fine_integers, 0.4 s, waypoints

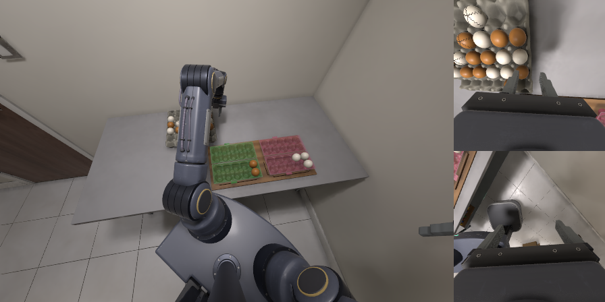R 326 -397 1156, 0 0 -100, 0 -100 0, 110. L 533 482 917, -11 9 -99, 57 -81 -14, 44. Base. Head 35 58. Camera 29 40 1567, 43 30 -85, 57 -82 0
32599,-39656,115597,-31400,-2,20,11000,53259,48169,91746,-28739,-9202,1178,4363,0,0,0,6113,10131

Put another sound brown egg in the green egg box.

32583,-39689,115591,-31403,-4,10,11000,56104,55115,90081,-27290,-10853,1245,4364,6,11,-8,5992,10116
